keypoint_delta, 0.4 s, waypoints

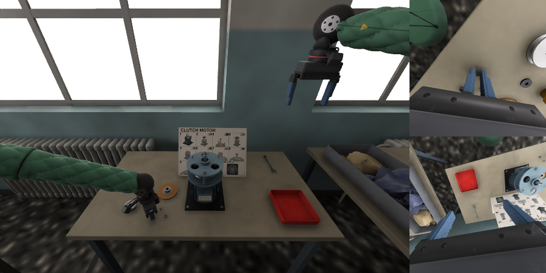R 344 163 510, 0 100 0, -100 0 0, 110. L -249 687 434, 0 100 0, -53 0 85, 12. Base. Head 0 30. Camera 704, 0 51 86, 100 0 0

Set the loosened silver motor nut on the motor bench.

R500500499 L500505499507500491494500512 B500500500 E499500
